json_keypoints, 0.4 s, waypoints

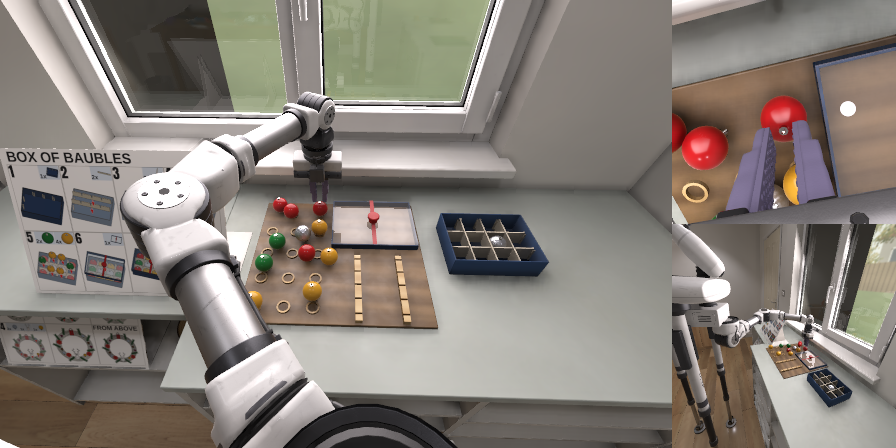R 805 226 71, 0 0 -100, 25 -97 0, 15. Base. Head 16 45. Camera 248 23 561, 68 20 -71, 28 -96 0
{"arm": {"points": [804.5, 225.6, 190.5, 800.4, 242.7, 70.5, 809.0, 209.0, 70.5]}, "base": [0.0, 0.0, 0.000], "head": [0.280, 0.785]}

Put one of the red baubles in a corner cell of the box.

{"arm": {"points": [804.6, 225.5, 177.7, 800.8, 242.8, 57.8, 809.4, 209.1, 57.7]}, "base": [-0.1, 0.0, 0.000]}
